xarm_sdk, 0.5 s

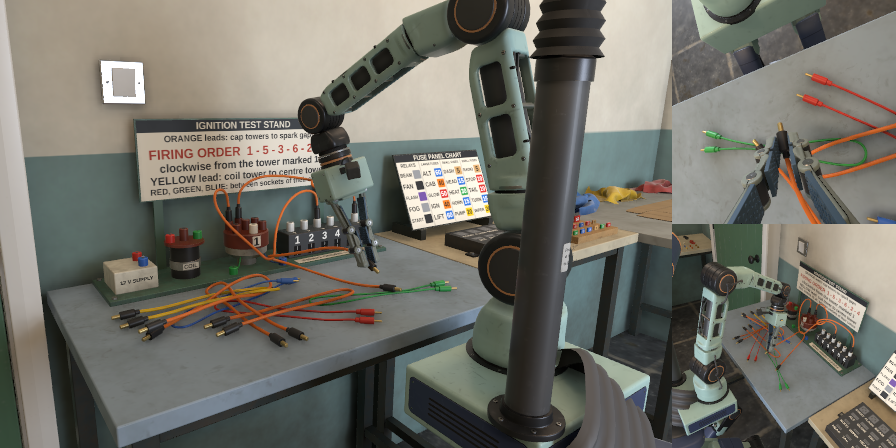R 350 39 96, -27 -20 -94, 2 98 -22, 13. Base. Camera -398 655 387, 79 -57 -23, -58 -81 2
arm.set_servo_cartesian([349.6, 38.9, 95.6, -167.0, -14.9, 175.2])
arm.set_gripper_position(83)
base.move(0.0, 0.0, 0.0)

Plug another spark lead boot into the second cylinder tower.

arm.set_servo_cartesian([471.9, 80.7, 156.2, -161.7, 16.4, 163.5])
arm.set_gripper_position(0)
